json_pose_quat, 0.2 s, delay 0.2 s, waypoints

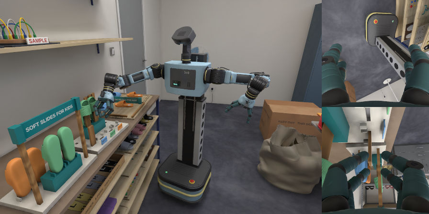R 669 -244 169, 62 15 -77, -21 98 2, 21, tips 19 -19 131, 19 18 131, -19 18 131, -19 -18 131. L 242 414 137, -14 -37 -92, 6 -93 36, 112, tips 19 66 131, 19 -66 131, -19 -66 131, -19 66 131. Base. Camera 1350 528 594, -81 -46 -37, -49 87 -2
{"right": {"position": [0.669, -0.244, 0.169], "rotation": [0.336, -0.095, 0.936, 0.046], "gripper": 0.021, "thumb": [0.019, -0.019, 0.131], "index": [0.019, 0.018, 0.131], "middle": [-0.019, 0.018, 0.131], "ring": [-0.019, -0.018, 0.131]}, "left": {"position": [0.242, 0.414, 0.137], "rotation": [0.186, 0.980, 0.019, -0.073], "gripper": 0.112, "thumb": [0.019, 0.066, 0.131], "index": [0.019, -0.066, 0.131], "middle": [-0.019, -0.066, 0.131], "ring": [-0.019, 0.066, 0.131]}, "base": [0.000, 0.000, 0.000]}

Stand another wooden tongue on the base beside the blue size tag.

{"right": {"position": [0.608, -0.264, 0.195], "rotation": [0.327, -0.094, 0.939, 0.043], "thumb": [0.019, -0.018, 0.130], "middle": [-0.019, 0.019, 0.131]}, "left": {"position": [0.243, 0.414, 0.137], "rotation": [0.186, 0.980, 0.019, -0.072]}, "base": [0.000, 0.000, 0.001]}
